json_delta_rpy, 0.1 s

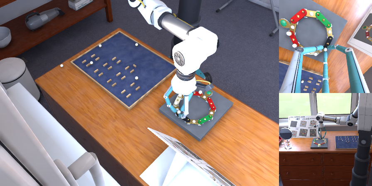R 554 -389 47, 0 0 -100, 27 -96 0, 18, tips 0 -16 199, 12 7 200, -14 7 200. Base. Camera 998 -736 837, -58 24 -78, 42 91 -3

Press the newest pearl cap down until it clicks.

{"arm": {"grip": 0.12, "middle": {"middle_x": -0.9, "middle_y": 0.9, "middle_z": 0.1}}}
